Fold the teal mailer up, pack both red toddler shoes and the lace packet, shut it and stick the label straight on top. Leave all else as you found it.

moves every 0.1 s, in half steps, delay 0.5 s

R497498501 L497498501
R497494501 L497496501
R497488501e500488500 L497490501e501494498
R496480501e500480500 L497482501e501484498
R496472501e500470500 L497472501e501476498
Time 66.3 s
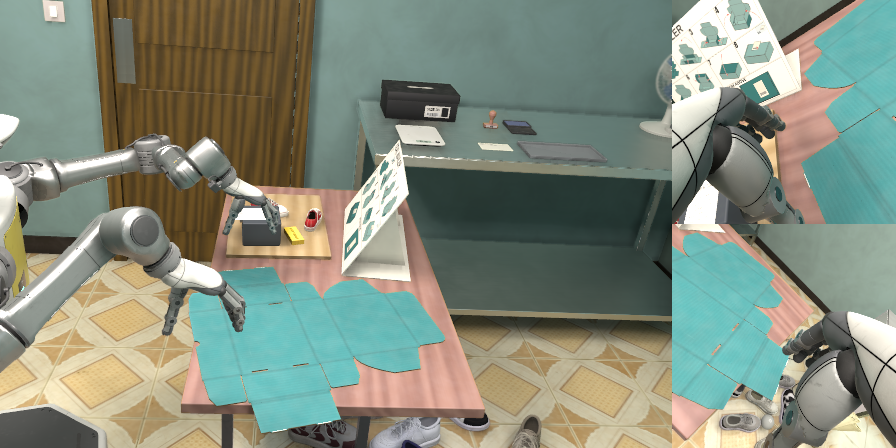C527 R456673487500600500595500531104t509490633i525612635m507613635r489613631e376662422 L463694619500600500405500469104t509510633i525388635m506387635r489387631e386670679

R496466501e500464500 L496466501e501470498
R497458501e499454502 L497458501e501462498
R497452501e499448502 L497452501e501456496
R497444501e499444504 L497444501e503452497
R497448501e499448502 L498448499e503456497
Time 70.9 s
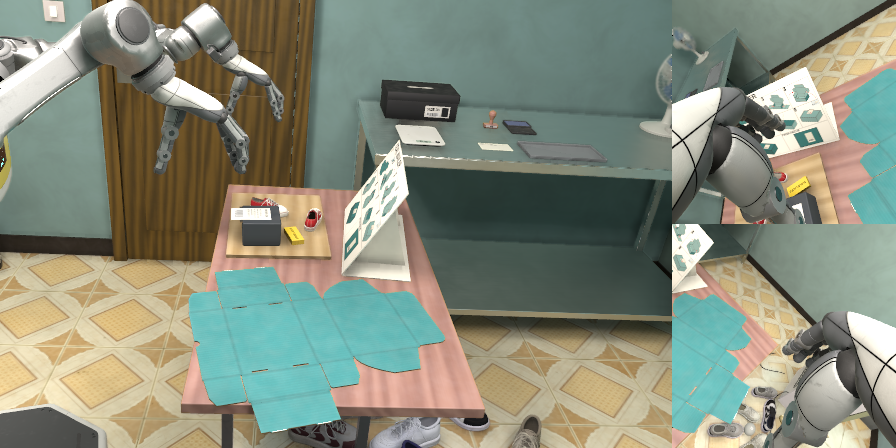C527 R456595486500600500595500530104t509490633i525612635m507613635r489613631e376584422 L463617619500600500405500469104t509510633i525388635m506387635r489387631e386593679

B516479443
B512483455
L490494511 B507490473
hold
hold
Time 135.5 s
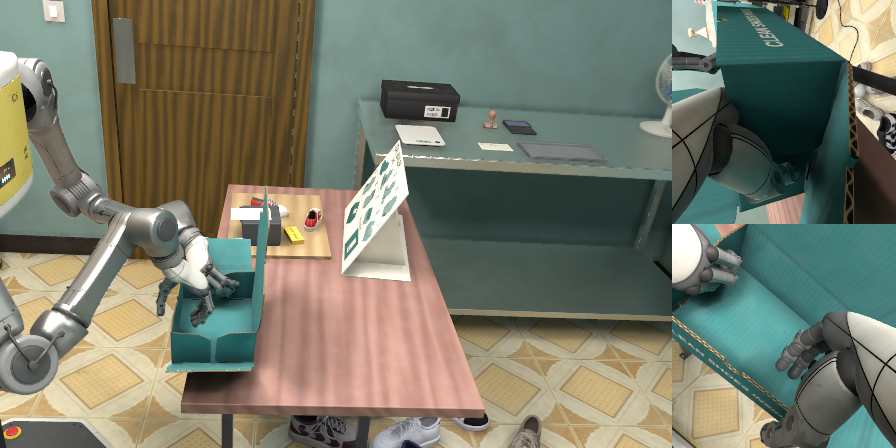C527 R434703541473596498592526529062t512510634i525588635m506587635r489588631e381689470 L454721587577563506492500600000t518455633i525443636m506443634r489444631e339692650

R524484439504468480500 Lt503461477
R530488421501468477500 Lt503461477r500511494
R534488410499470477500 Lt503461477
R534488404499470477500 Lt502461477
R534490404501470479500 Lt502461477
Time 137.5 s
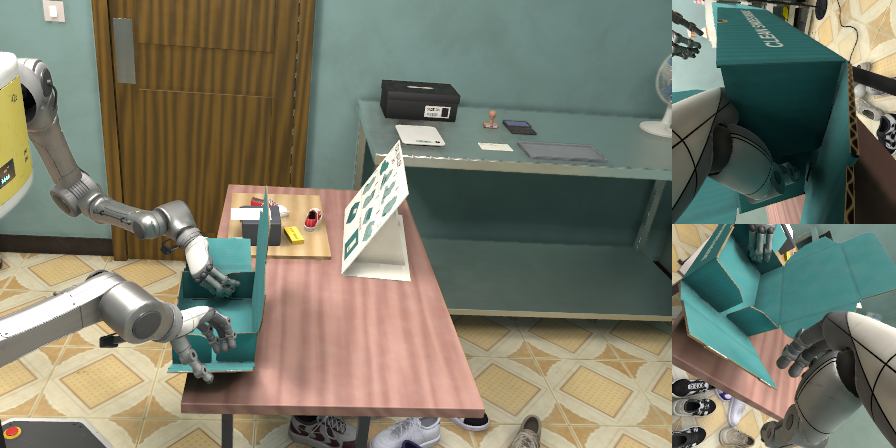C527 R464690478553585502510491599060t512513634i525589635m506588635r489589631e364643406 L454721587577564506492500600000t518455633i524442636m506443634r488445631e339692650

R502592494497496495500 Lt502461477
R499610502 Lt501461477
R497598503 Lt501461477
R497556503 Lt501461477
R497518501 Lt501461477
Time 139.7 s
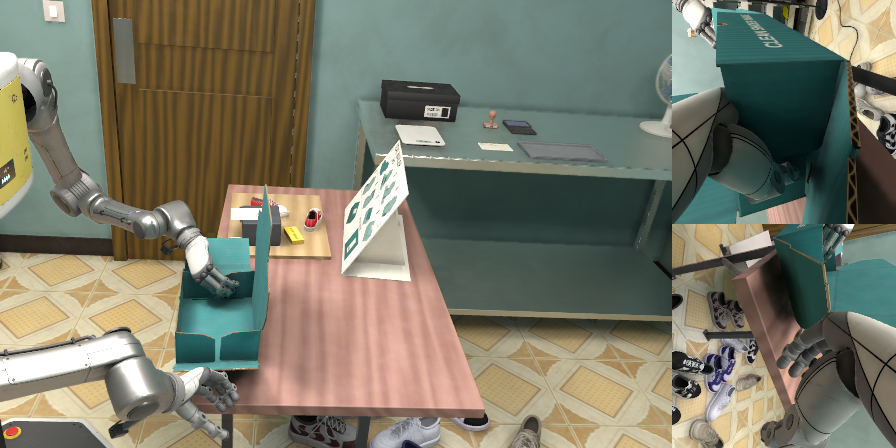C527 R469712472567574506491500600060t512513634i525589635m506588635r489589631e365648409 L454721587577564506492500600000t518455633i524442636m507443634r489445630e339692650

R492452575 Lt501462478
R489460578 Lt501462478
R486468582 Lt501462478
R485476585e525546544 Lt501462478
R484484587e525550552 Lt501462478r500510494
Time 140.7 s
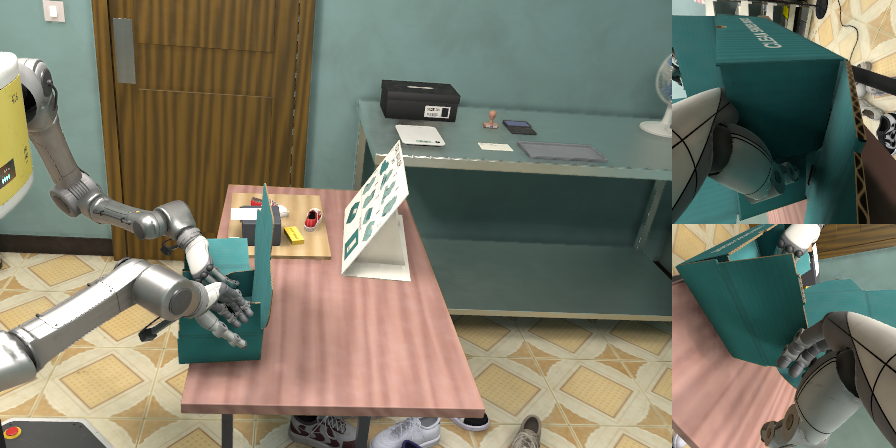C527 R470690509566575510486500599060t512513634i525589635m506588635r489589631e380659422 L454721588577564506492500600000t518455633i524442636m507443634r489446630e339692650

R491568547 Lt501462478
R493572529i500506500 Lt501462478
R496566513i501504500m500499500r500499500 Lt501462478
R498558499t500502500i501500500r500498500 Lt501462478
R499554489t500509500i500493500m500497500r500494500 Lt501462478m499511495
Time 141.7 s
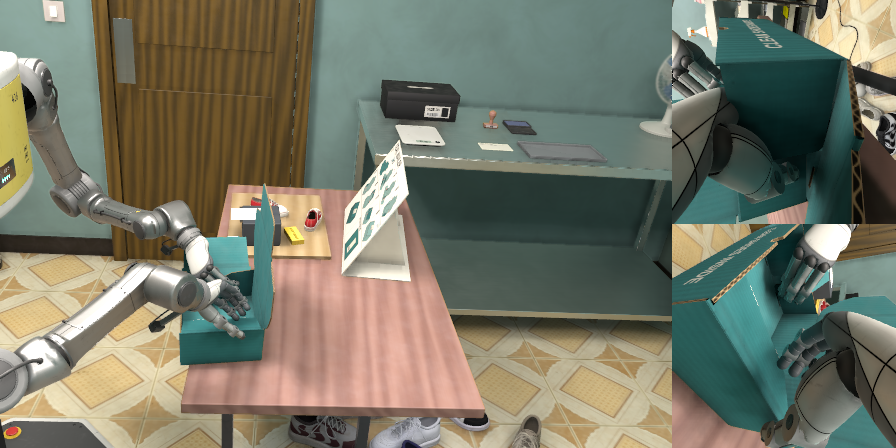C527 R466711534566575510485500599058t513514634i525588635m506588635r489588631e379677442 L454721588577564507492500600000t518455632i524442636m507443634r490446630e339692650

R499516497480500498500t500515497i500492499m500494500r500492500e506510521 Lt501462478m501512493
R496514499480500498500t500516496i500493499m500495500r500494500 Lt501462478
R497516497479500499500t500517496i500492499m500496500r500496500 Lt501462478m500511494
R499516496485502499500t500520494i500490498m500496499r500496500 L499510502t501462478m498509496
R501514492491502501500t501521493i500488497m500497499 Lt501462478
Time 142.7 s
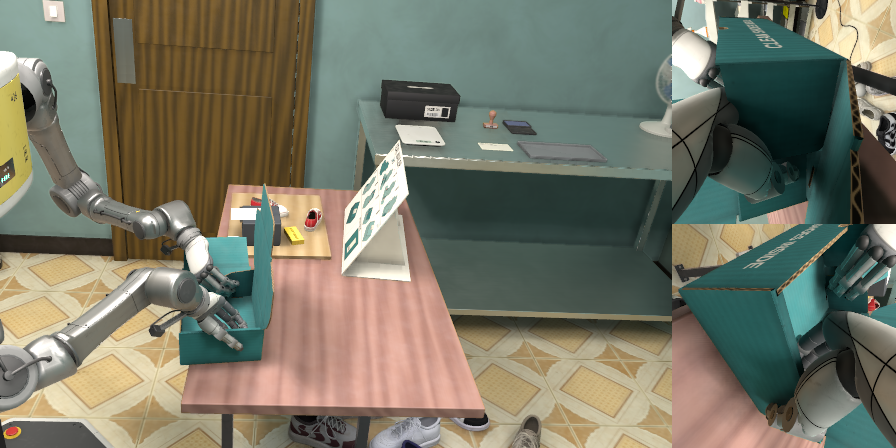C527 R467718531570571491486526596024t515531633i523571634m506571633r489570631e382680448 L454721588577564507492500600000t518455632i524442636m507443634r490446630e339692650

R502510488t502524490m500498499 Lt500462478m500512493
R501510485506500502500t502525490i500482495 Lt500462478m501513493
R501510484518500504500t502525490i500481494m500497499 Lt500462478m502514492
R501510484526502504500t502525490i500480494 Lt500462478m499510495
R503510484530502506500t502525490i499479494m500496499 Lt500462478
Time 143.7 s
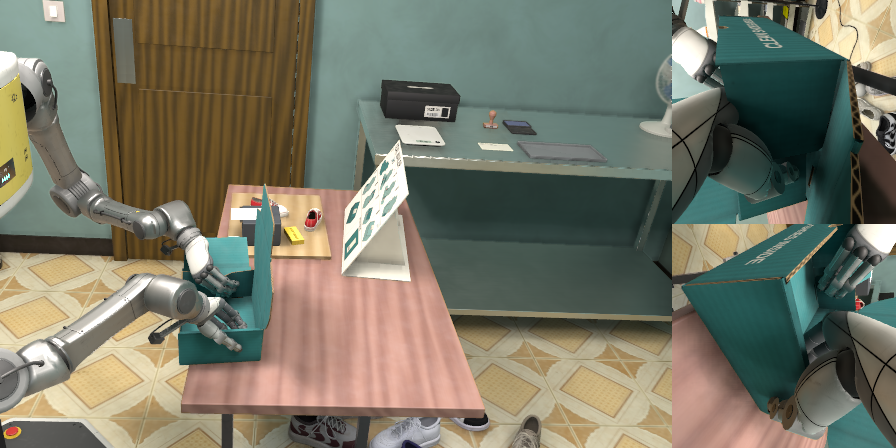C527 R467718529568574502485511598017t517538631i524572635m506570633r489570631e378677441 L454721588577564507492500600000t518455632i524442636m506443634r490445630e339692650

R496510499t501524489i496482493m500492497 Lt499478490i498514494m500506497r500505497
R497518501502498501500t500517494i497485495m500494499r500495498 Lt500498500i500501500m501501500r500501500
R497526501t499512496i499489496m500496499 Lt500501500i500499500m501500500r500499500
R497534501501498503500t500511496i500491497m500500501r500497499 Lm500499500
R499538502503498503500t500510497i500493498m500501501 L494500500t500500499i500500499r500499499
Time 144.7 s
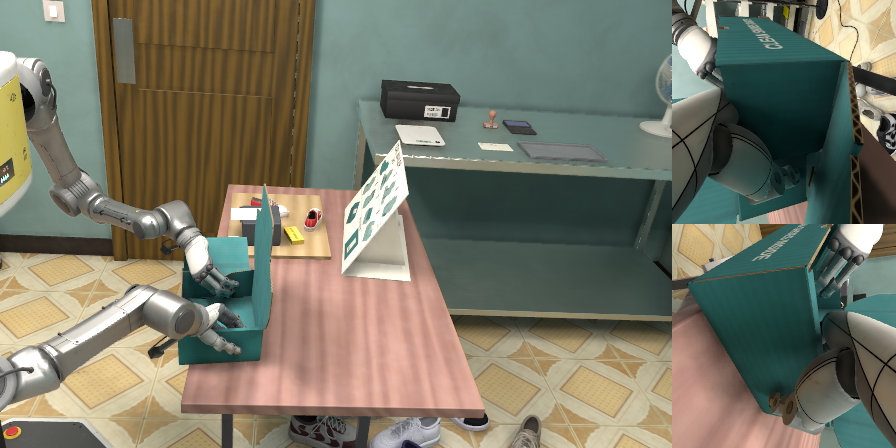C527 R467720529567573511483501599006t517541632i524561633m506563633r488562631e377676440 L454721588577564506492500600001t517457633i525439636m507441634r490444630e339692650

Rt500508498i500497500 L489420547498486518500t499507501i501495500m499492501r499492501e522486524
Rt500508498 L496436570499488516500t499508501i500493500m500491501r499491500
Rt500508498 L502458589498492512500
Rt500508498m500499500 L505474601m500498500r500497500
Rt500509498 L506482603499498504500e485446579
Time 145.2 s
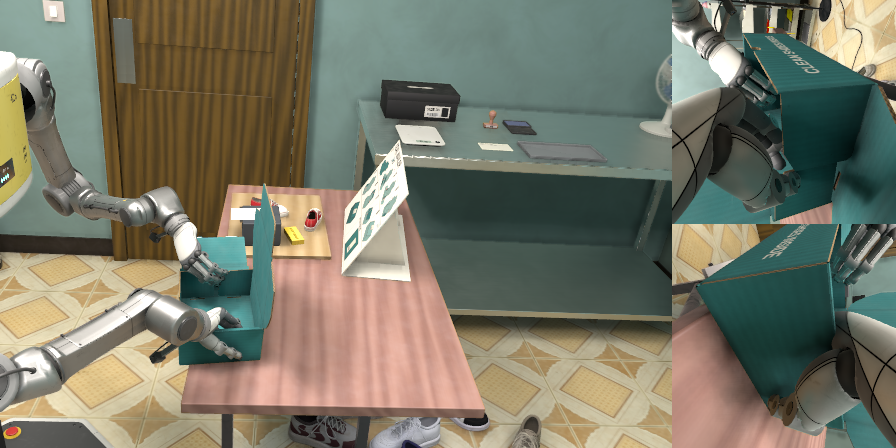C527 R467722529565575511483500599008t517539632i524560633m506565634r489562631e378676440 L446705589575565508489500599015t516465633i524433635m507435634r489435631e335692651

Rt500509498 L506486603e482444574
Rt500509497i500496499 L507488601501500504500e483438572
Rt500509497 L507488601
Rt500509497 L508486604
Rt500509498 L506488603499498502500
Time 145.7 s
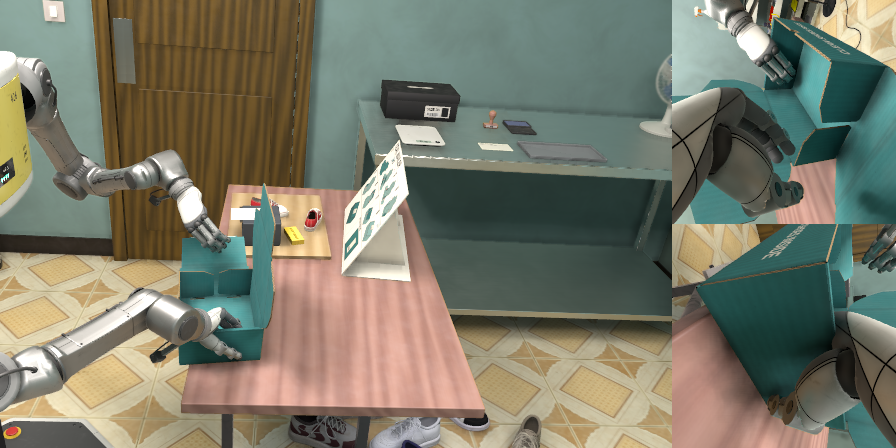C527 R467722529565576511483500599007t517539633i524560634m507564634r489562631e378676440 L446695609569572512483500599030t515472634i525426635m507426635r489426631e336681668

Rt500509498 L506508584499498504500e487452540
Rt500509498 L503556543e489498503
Rt500509497 L503596511e489532475
Rt500509497 L501610496e490542465
Rt500509497 L499592496
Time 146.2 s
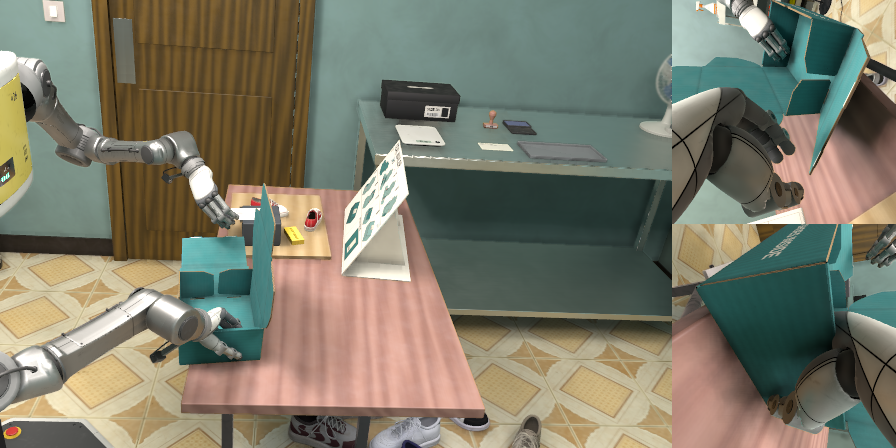C527 R467722529565575511483500599007t517539633i525560634m507564634r489562631e378676440 L447692638567573512483500598030t515473634i525426635m507426635r489426631e331663687

Rt500509497 L497548497
Rt500509498 L499512497
Rt500509498
Rt500509497
Rt500509497
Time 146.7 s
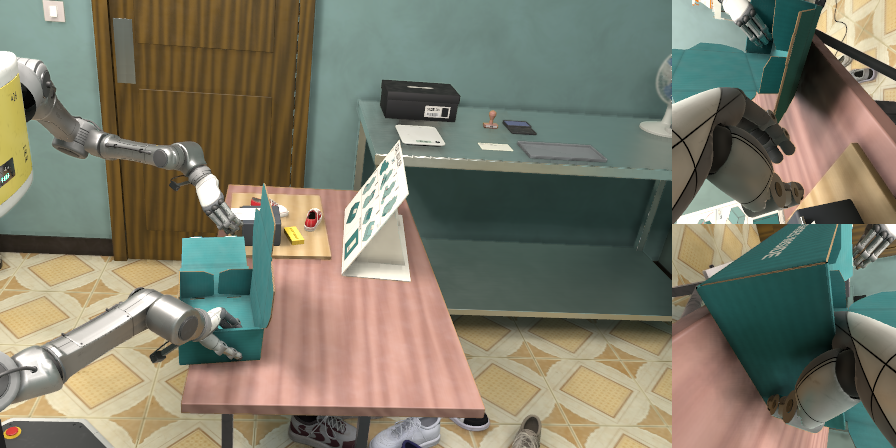C527 R467722529565575511483500599007t517539633i525560634m507564634r489562631e378676440 L448712644566575511482501598030t515473634i525426635m507426635r489426631e329667683

Rt500509497
Rt500509497 L501498498
Rt500509497
Rt500509498
Rt500509498
Rt500509498
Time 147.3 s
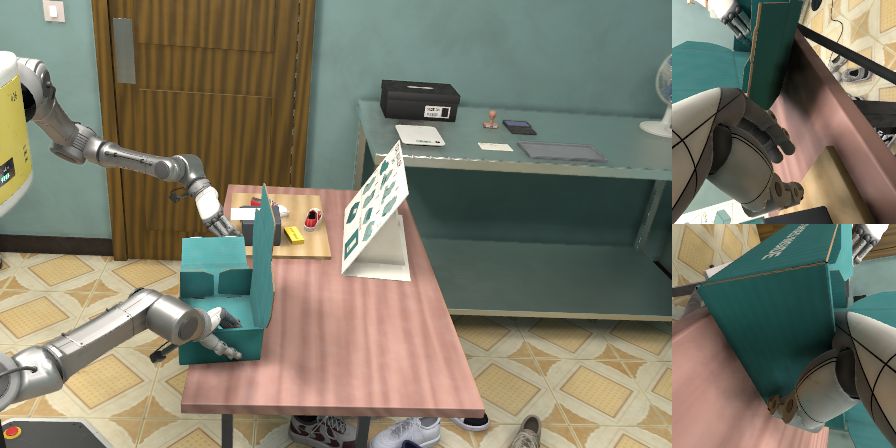C527 R467722529565576511483500599007t517539633i525560634m507564634r489562631e378676440 L448714644566574512482501598030t515473634i525426635m507426635r489426631e329668683

Rt500509497 L499496496t500501500i500499500m500499500r500499500
Rt500509497 L498476480t499504500i500496500m500495500r500495500
Rt500509497 L497450463500498500500t499507500i500492500m500492500r500492500
Rt500509497 L499434451t498510500i500490500m500490500r500490500
Rt500509497 L500434448502498501500t498511500i500489500m500489500r500489500
Rt500509497 L506440443e524524478
Rt500509498 L510448438500498500500r500496500e533530471
Rt500509498 L514456433m500498500e540530469
Rt500509498 L513462428e547530467
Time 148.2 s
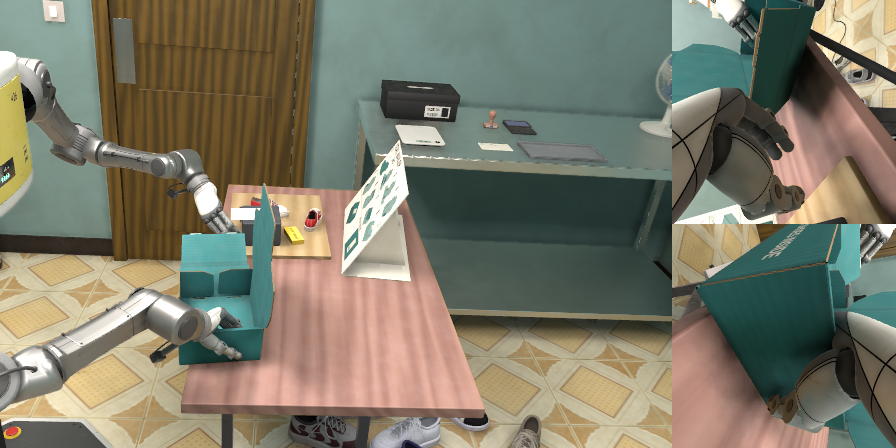C527 R467722529565575511483500599007t517539633i525560634m507564634r489562631e378676440 L447704636566574512481500598048t513481634i525417635m507417635r489416631e329669681

Rt500509497 L515470423e549532461
Rt500509497 L515476421e550532456
Rt500509497 L515484421e550532451
Rt500509497 L515490421m499499500e547532446
Rt500509497 L516500419e543532440
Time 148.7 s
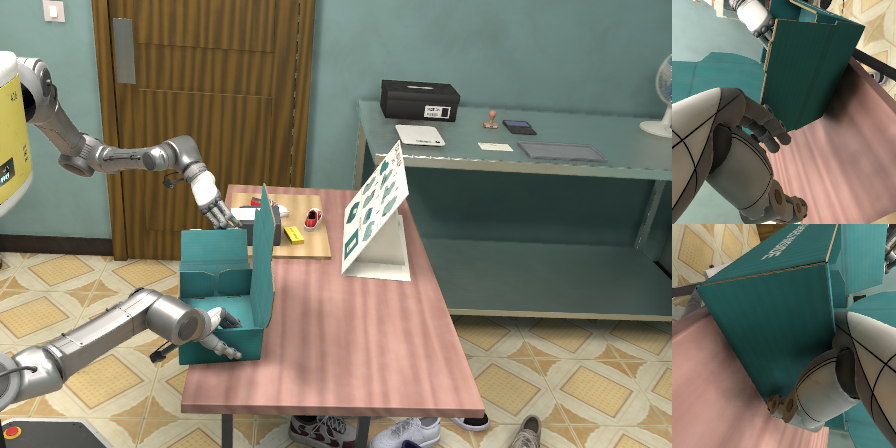C527 R467722529565575511483500599007t517539633i525560634m507564634r489562631e378676440 L450693622565574514480500598060t512487634i525411635m507411635r489411631e339676674

Rt500509497 L517508421e537530438
Rt500509497 L515526427m500499500e524530440
Rt500509498 L513542435e510528444
Rt500509498 L509558446e495526452
Rt500509497 L507568460i501496500m501501500e485522461
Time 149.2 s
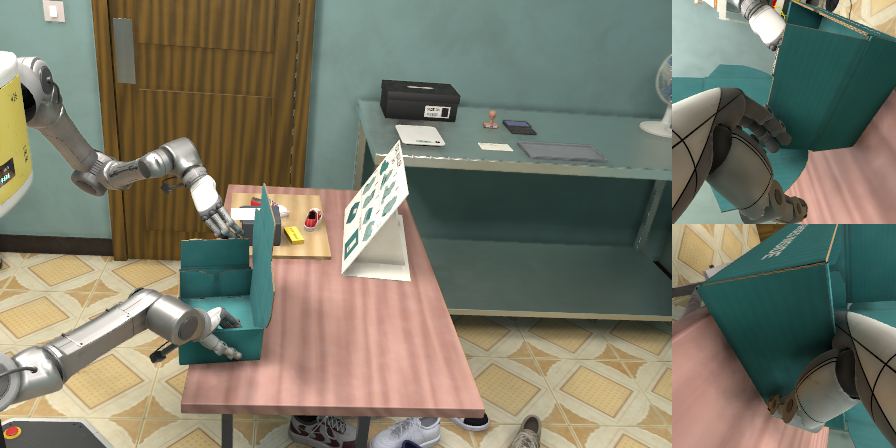C527 R467722529565576511483500599007t517539633i525560634m507564634r489562631e378676440 L454689601565575514480500598060t512487634i525411635m506411635r489411631e351684661

Rt500509497 L503568478i501495500e479518474
Rt500509497 L502562492t500499499i501498500r500501500e476512484
Rt500509497 L499558504t500498499i501501500r500502500
Rt500509497 L498554512t501489499i500507500m500503500r500507500
Rt500509497 L496542511506500500500t502475497i499515499m500508499
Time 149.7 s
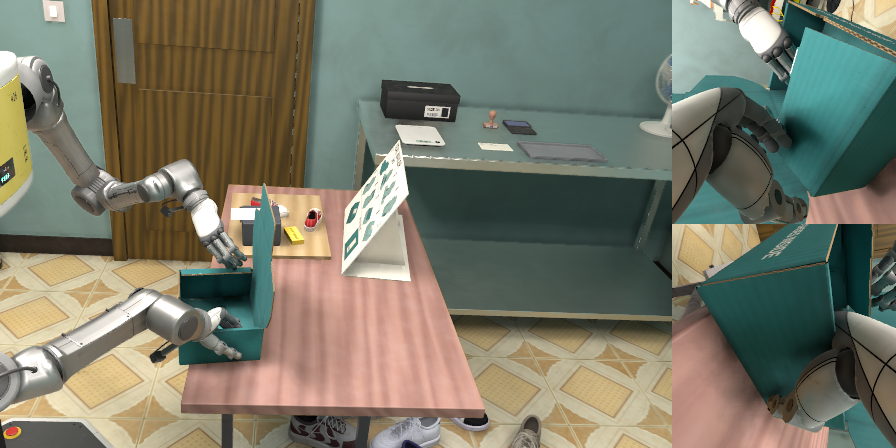C527 R467722529565575511483500599007t517539633i525560634m507564634r489562631e378676440 L457700586565574513480500598059t512487634i524415635m506411635r489411631e353691648

Rt500509498 L499528508514500502500t502475495i499516498m500508498r500505500
Rt500509498 L501522504520500504500t501479496i500515498m500508499
Rt500509497 L499522502519500506500t501480495i500515497m500507499r500505500
Rt500509497 L498520499519500506500t501480495i499513497m499506499r500507500
Rt500509497 L498518499519500506500t501478494i499511498m499506500r500508500
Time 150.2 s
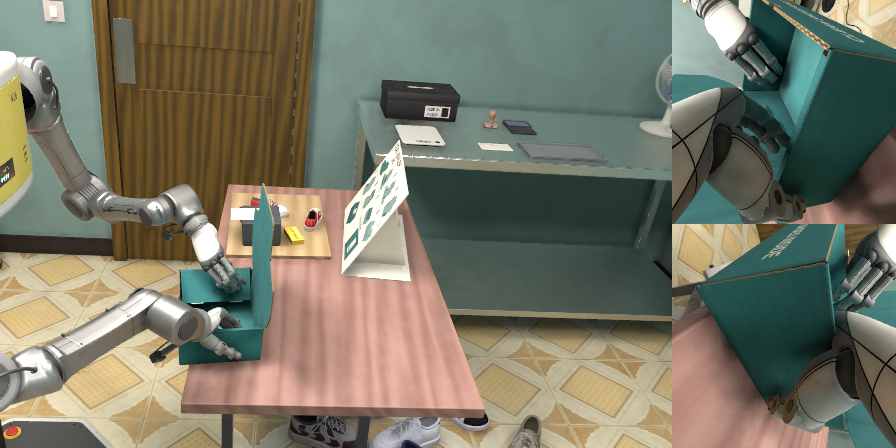C527 R467722529565576511483500599007t517539633i525560634m507564634r489562631e378676440 L457714587566574514480499598046t514478633i524418635m507415635r489416631e348692646

Rt500509497 L498516499520500504500t501477494i499510498m500505500r500506500
Rt500509497 L498516499518500504500t501476493i500510498m500505500r500504500
Rt500509497 L499514504513500504500t501474491i500512497m500504499r500503500
Rt500509497 L498514506t503472491i500515496m500504499r500504500
Rt500509498 L499514510t503471490i500516495m500504499
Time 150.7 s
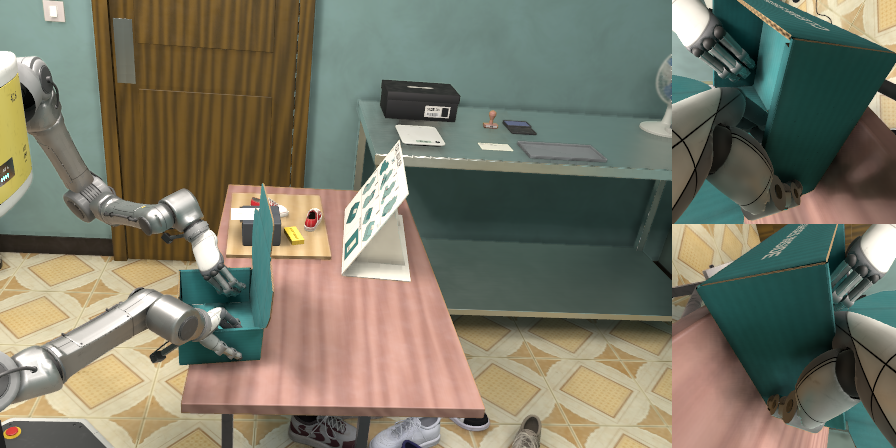C527 R467722529565576511483500599007t517539633i525560634m507564634r489562631e379676440 L457718588563573527480481596026t515470632i524430634m506426633r489425631e352692644

Rt500508498 L498512512t503470489i500517495
Rt500509497m500499500 Lt503470489i499518495
Rt501510497 L499512510t503470488i499519494
Rt501510497 L499510510t503469487m500502499
Rt500509497 L499510510501500503500t503469487i499520493m500503499
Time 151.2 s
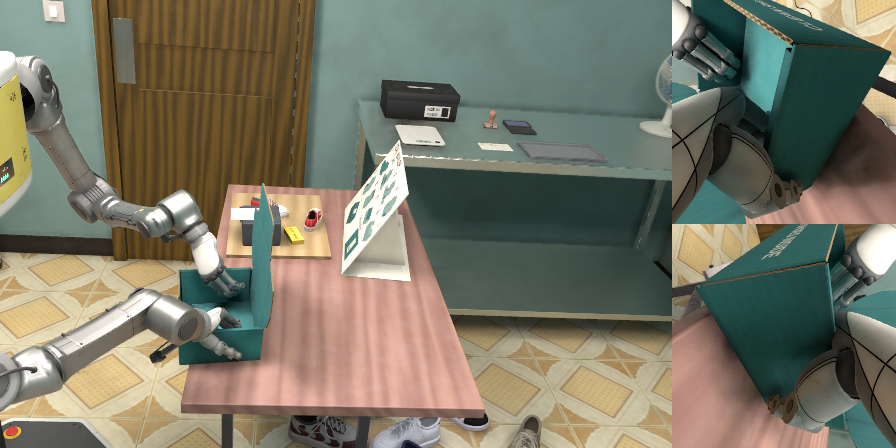C527 R467722529565576511483500599007t517539633i525560634m507564634r489562631e379676440 L456718589563571532481474595022t515469633i523429634m506433632r489431631e354692643

Rt500509497 L499510510492500499500t503470487i499521493
Rt500509497 L497510510478500497500t503468486i499523493m500506499r500503500
Rt500509497 L495508509470500496500t503468486i499522493m500506499
Rt500510497 L495508509468500496500t503468486i498521493m500505499r500504500e459502516
Rt501510497 L497508503478500497500t503469485i497519492m500506498r500504500e470502507
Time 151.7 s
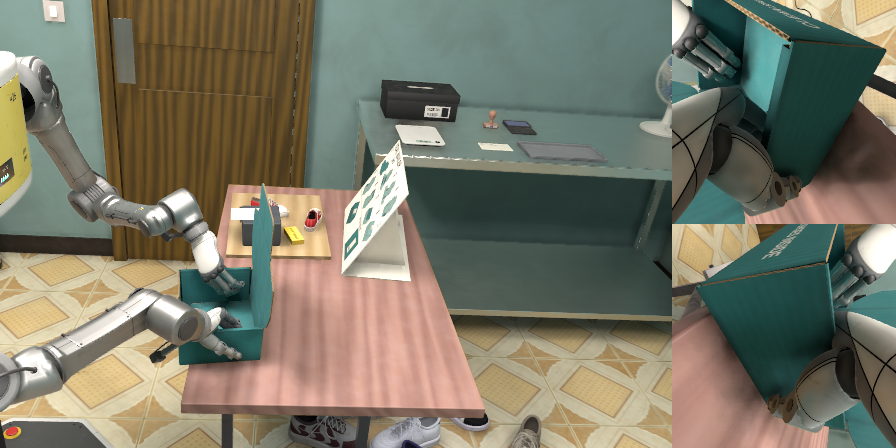C527 R467722529565576511483500599006t517539633i525560634m507563634r489562631e379676440 L456718590562571532481475595015t516464632i523431634m506434632r489432631e354692644

Rt501510497 Lt503469485i496521491m500509497r500504500e485502501
Rt500510497 Lt503468484i496523490m499510496
Rt500510497 Lt503466482i498523489m499511495r500507497
R501520498t500510497 L500508500t503467483i498522490m499510496r500507497
R502508501501496496500t500510497 L502504501496498501500t501473488i496518492m500508497r500505498
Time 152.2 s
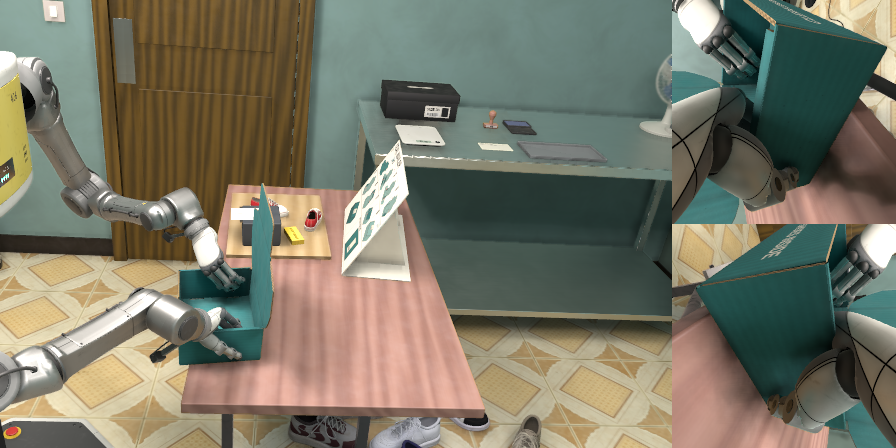C527 R467722529565576511483500599006t517539633i525560634m507563634r489562631e379676440 L456718591565574516481496598004t518457631i525437634m506437633r489436631e346692649

R506498502t500510497 L510500503494498500500t500481493i499514495m500506498r500503499
R522496503501500496500t501510497 L534498505494502498500t499485495i499511496m500504498r500502499
R539496502499506496500t501510497i499495498 L559500505496508499500t499487496i498509497m500504498
R554496503501510496500t501510497 L580500505498512499500t498489497i498508497m500503499r500502499
R560498503501512496500t501510497e524510537 L593500505500514500500t498490497i499507497
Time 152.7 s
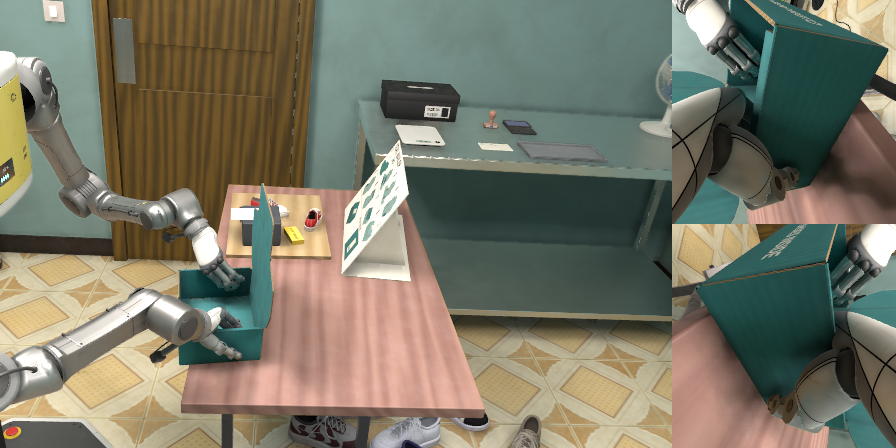C527 R467722529564576512482500598006t517539633i525560634m507563634r489562631e379675439 L456718591565574515481497598004t517458632i523438634m506438633r488439631e346691649

R563498502501514498500t501510497 L597500505500514500500t498491498r500501499
R561498501501514498500t501510497 L594500503498514499500t498492498i499506498
R542502501t501510497 L563510502t498492497i499505498r500501500
R515506501t501510497 L525522502t497492497r501500500e523494489
R498510499t501510497 L500532500t498491498i499506499e501508485
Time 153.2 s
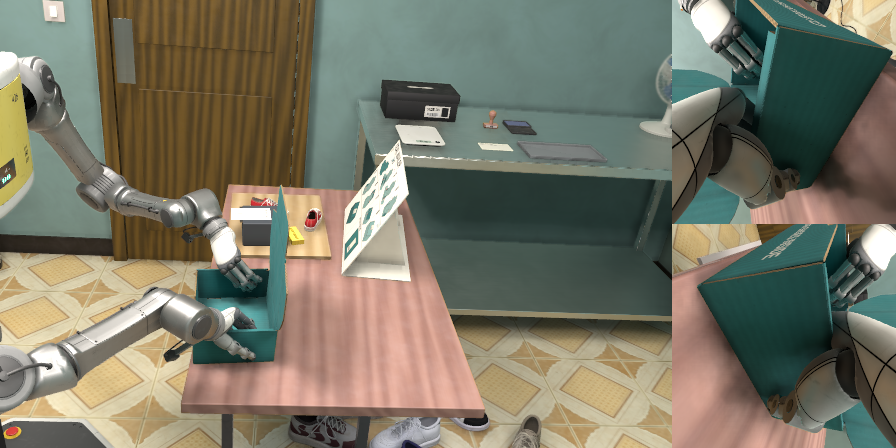C527 R479722529566575507489500599007t517539633i525560634m507563633r489562631e384676444 L474718592566574508489499599005t517459633i525438635m506438634r488438631e361686653

R496514499t501510497 L498540499t498491497i500505499e500508487
R498520499501500498500t501510497 L497540501t498490497i500504499r499501500e501508492
R498526499t501510497i499496499 L499534502t498490497e499506491
R498532499t501510497 L499538502t501490497i499504498m500499501e499506491
R499538497t501510497 L499542502t501489497r500501500e496508492
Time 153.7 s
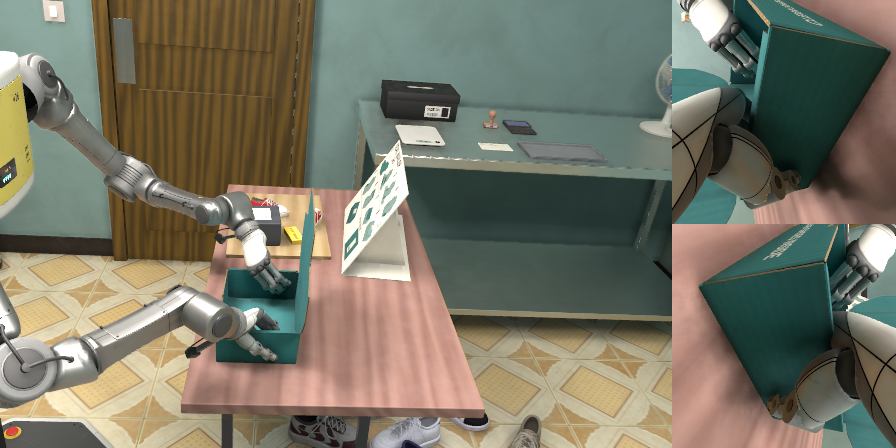C527 R486722529566575503495500600007t517539633i525560634m507563633r489562631e388677450 L485720592568574504494500600006t517461633i524440635m506439633r489438631e374680653

R499540497t501510497i500496499 L499540502t501489497e496510494
R501536498t501509497i500497499 Lt501491497i500503499e491510495
R501520498t500503499i500499499 L499520502501502498500t500497499i500501500
R501498498t500501500i500501500 L499498504t500500499i501500500r500499500
R501462498t500499500m500501500r500501500 L501462503t500501500i500499500
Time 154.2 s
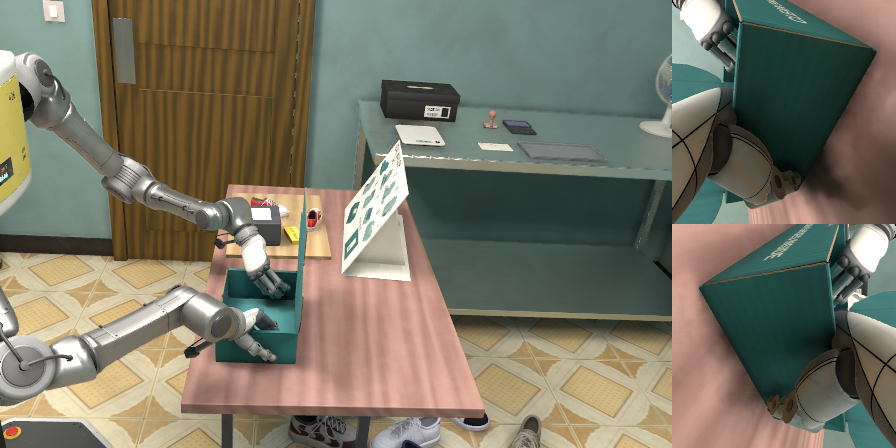C527 R486722530565576503496500600007t517538634i524559634m507563633r489562631e389677451 L485722592567574504494500600006t517461633i524441634m506439634r488438631e375680652

R499424497502498494500i500501500m500502500r500502500 L499424502499500496500m500499500r500498500
R492406498503502505500t500499500i500501500m500502500 L487406500496496505500t500501500i499499499m500498499e511480516
R484416499505508518500t500498500i499502500m500503500r500503500 L477416499494494519500t500502500i500498500m500497500r500497500e520478511
R485436499506510527500t499494500i499508500m500507501r500508500 L475438498491492529500t499506500i500492500m500493500r500492500
R487454500506510532500t498490500i500513500m500511501r500512501 L480454498492490531500t498510501i501487501m500489502r500489500
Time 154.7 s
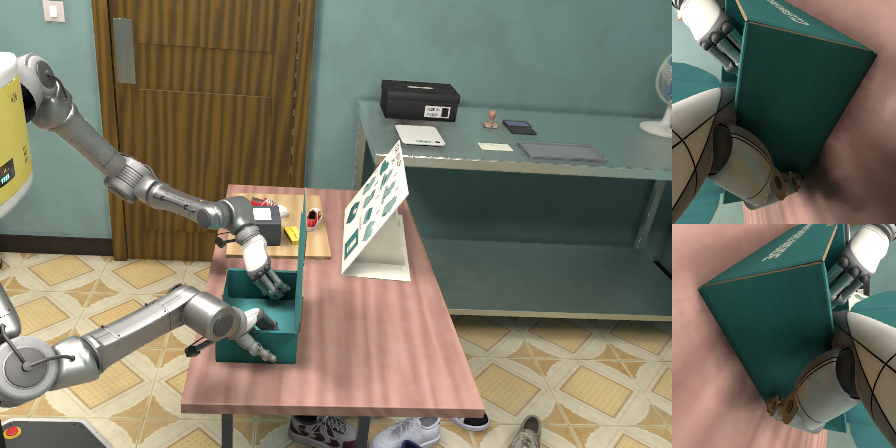C527 R487719530565576503495501600010t516537634i524561635m507563633r489562631e389676449 L486719592565576504494500600009t516463633i524439634m506438634r488438631e375680654

R489464501506510533500t498488500i501514500m500513501r500513501e532478506 L482464498491488533500t498512500i501486501m500487501r500488500
R487466500504510533500t498490501i501511501m500511501r500511500 L482464498492488531500t498511500i500489501m500489501r500489500
R489476501503508522500t499494500m500505500 L484476499493494521500
Rm500502500r500503500 L490490499497498510500i500497500
Ri500501500
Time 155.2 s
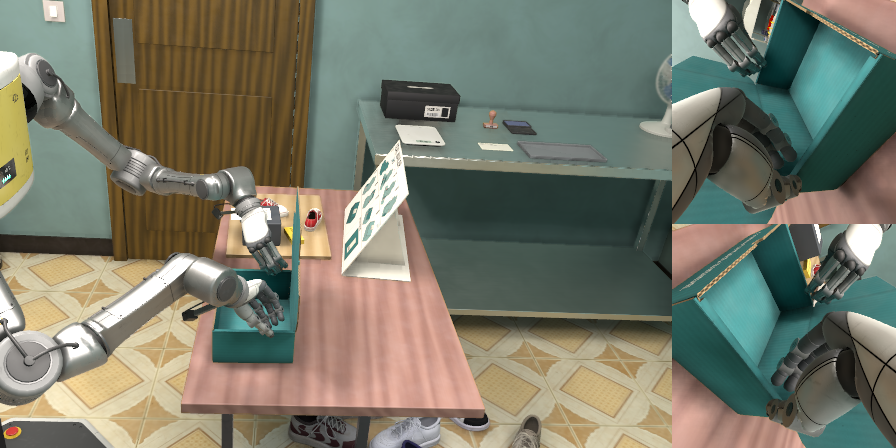C527 R483703529551586502501497600024t515531634i524570635m507571634r489571631e395669446 L481703592551586503488503599023t515469634i524430634m506430634r488430631e380675657

Rt500499500 L498500499
hold
hold
R496502499 L497500501
hold
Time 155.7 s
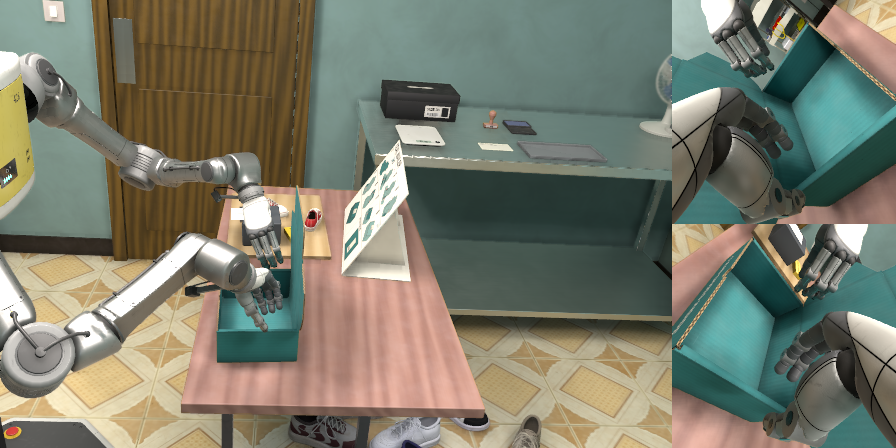C527 R481698529537593502508495600044t514521634i525581636m507581635r489582631e399666446 L477698591537593502482505598045t514480634i525419635m506419635r488419631e383672657

L496500501
R498500499
L497500501
hold
R494498517501504504500 L498498508495496503500
R488498555501514515500 L495494522483488507500
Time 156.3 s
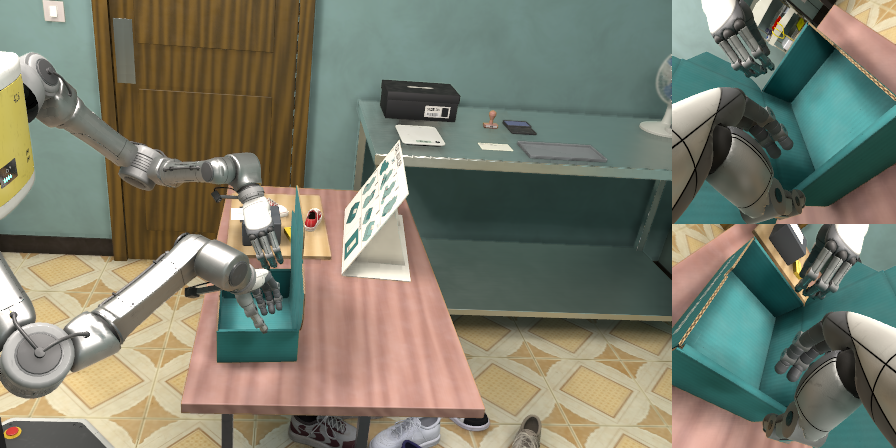C527 R481699529537593502508495600045t514520634i525581636m507581635r489582631e399667446 L478699591537593502482505598045t514480634i525419635m506419635r488419631e383672658

R481496589505522525500 L495490534473482512500
R477496602503524528500 L495488540466480514500
R477498602503524528500 L495490540466480514500
R478506598504526527500 L494490538468480515500
R483526585505526523500 L493490535468480515500
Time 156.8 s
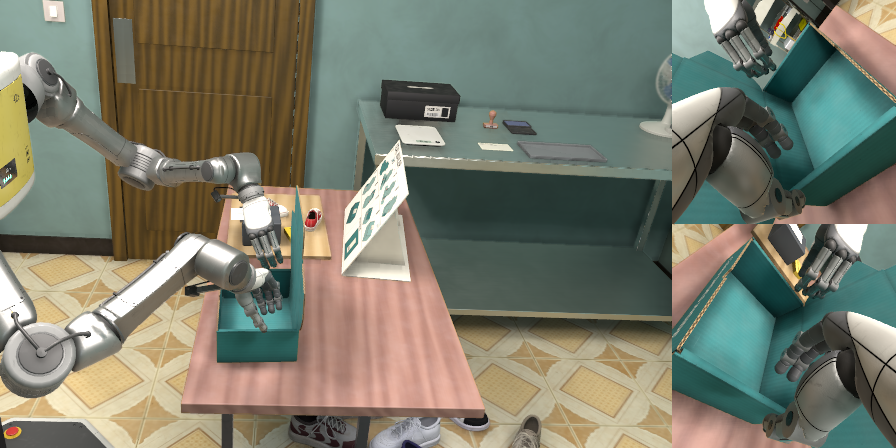C527 R480699533533594501512495599045t514520634i525581636m507581635r489582631e400668450 L477698593535594499478509597045t514480634i525419635m506419635r488419631e381672658

R489558566503522518500 L493492535468480515500
R495584549501520515500 L493492535468480513500
R499598535501518511500 L494492538470480515500
R501590523500514506500 L494490538468482515500
R499564508 L493492535468482515500
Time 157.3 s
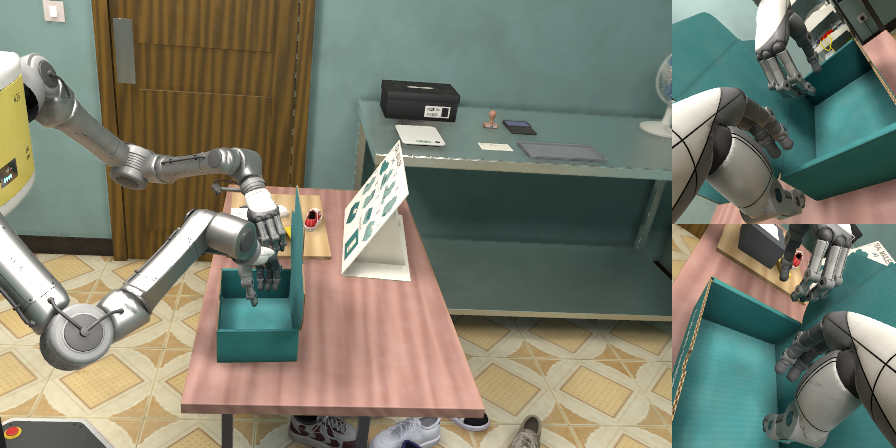C527 R474703560507600500537497593045t514520634i525581636m507581635r489582631e406672472 L475696603524593474457534583045t514480634i525419635m506419635r488419631e374675662

R498538499 L493492535468480513500
R497530495 L491492535470480515500
R497524495 L501494530472480516500e489512488
R497524495 L521498520473482518500
L541502511476484522500
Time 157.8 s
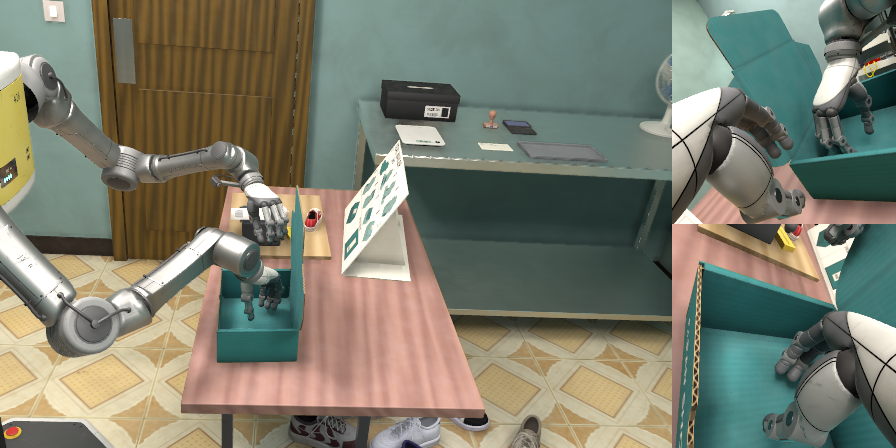C527 R474722568499600499548501588045t514520634i525581636m507581635r489582631e402678484 L474694612519587454440548564045t514480634i525419635m506419635r488419631e366677664

L547504509477486524500
L545504511477486524500
Rt500501501i501503501 L543502510477486524500
L543500510478484522500
Rt500502501i501504501 L543502510478484522500
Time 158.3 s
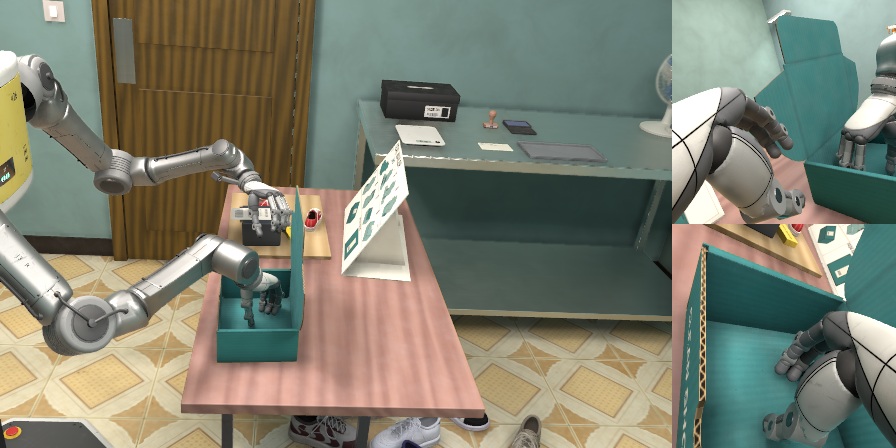C527 R474724568500600500547500588045t514520634i524579635m507581635r489582631e402678485 L478693618514574434422549538045t514480634i525419635m506419635r488419631e365679661

L541502509478484522500
L541504509477484524500
Ri501505500 L543502510477484524500
Ri501505501 L544502508476484522500
L542504506478484522500
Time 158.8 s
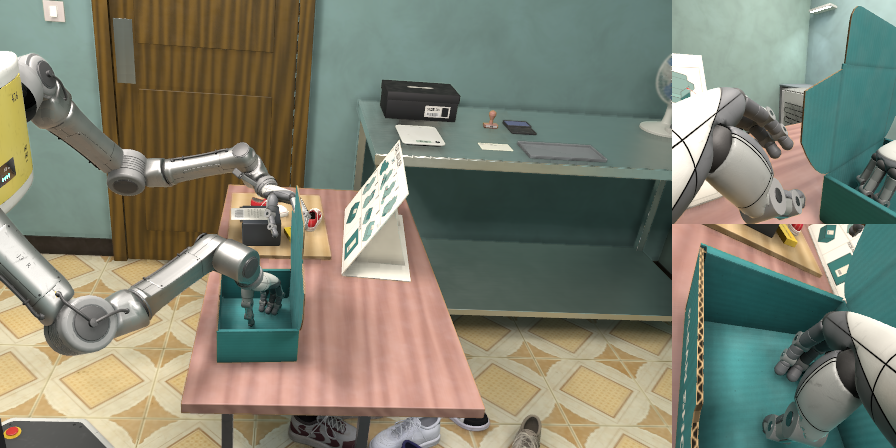C527 R474724568500600500548500588045t513520634i525579635m507581635r489582631e402678485 L488693620509563423410538520045t514480634i525419635m506419635r488419631e375677658

Ri501505501 L539504502478486522500
L535506488476486522500
Rt500502500i501506501 L530508461474488521500
L520512433475490517500
L512514411477492513500
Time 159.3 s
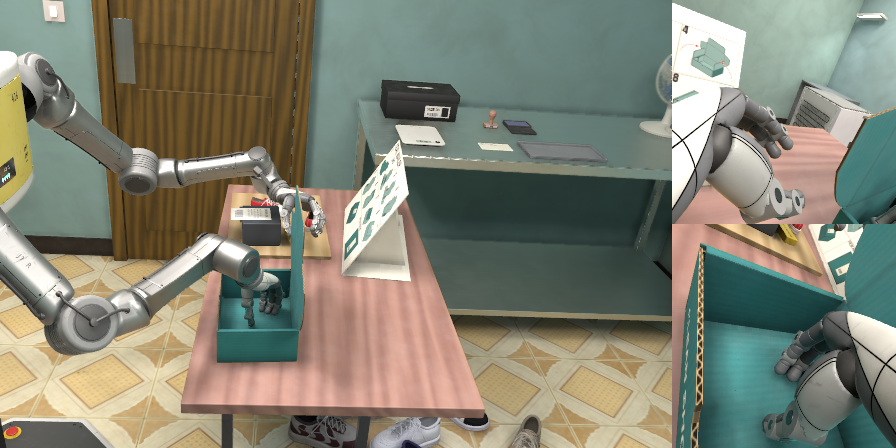C527 R474724568500600499548501588045t514520634i525580635m507581635r489582631e402678485 L499693622509547412402521501045t514480634i525419635m506419635r488419631e384674654

Ri501507501 L503514419482494509500
L500506454
Rt500501500 L501502485497500501500
R497524495
hold
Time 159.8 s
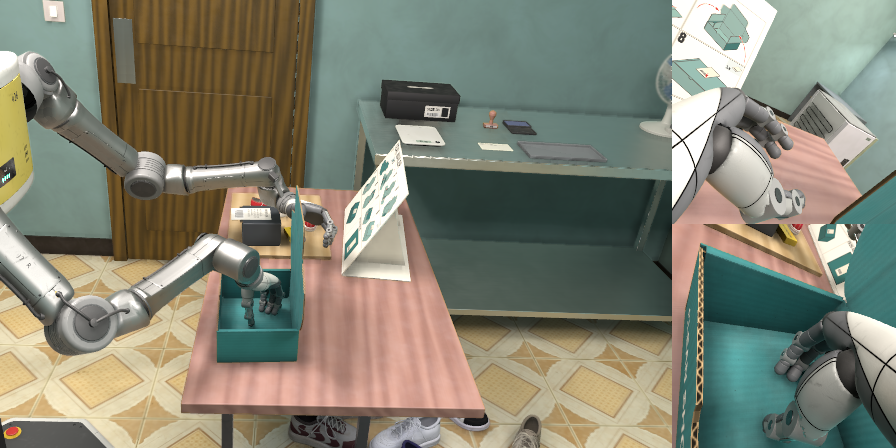C527 R474724568500600500548500588044t514520634i525580635m507581635r489582631e402678485 L505695610511528405401502489045t514480634i525419635m506419635r488419631e388676645

Rt500501500 L489498501
Ri501507501 L470498496
L451498495
L446496493
L447496487
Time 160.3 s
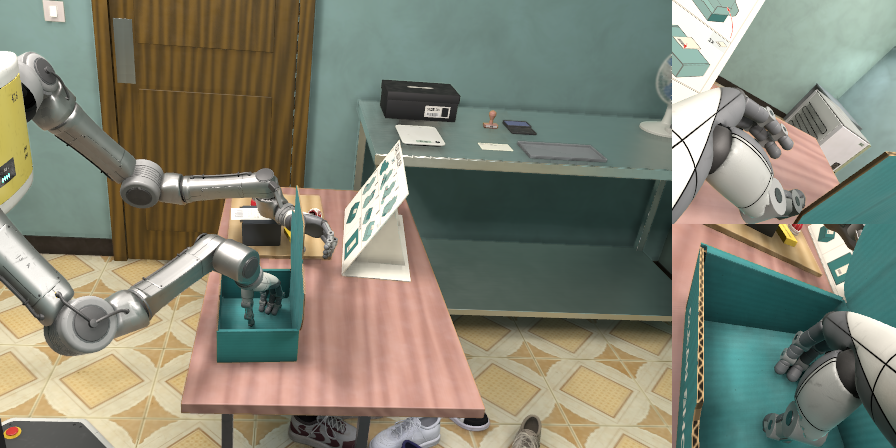C527 R474724568500600500548500588044t514521634i525580635m507581635r489582631e402678485 L506696604511524404401500488045t514480634i525419635m506419635r488419631e388677642

Ri500508501 L451498476
L459496463t499504501
L472494451
L485492443t498510502
Ri501509501 L501492439t498511501
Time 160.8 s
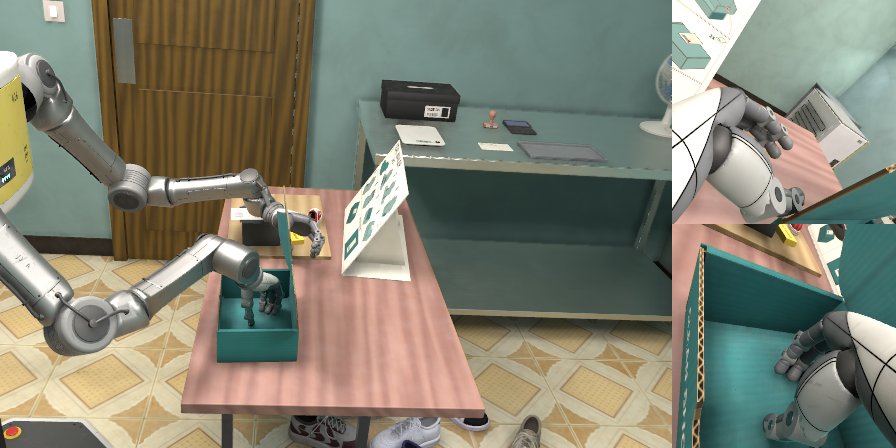C527 R474724568500600500548500588044t514520634i525580635m507581635r489582631e402678485 L495695603512524404401500488042t514477634i525419635m506419635r488419631e376683645

L512492445t500499500i500503500m500503500r500503500
L521492454t501494500i500504500m500505500r500505500
L519494466t500498500i500504500r500505500
Ri501509501 L510498476t500502500i500504500m500505500r500505500
L502504482i500504500m500505500r500505500
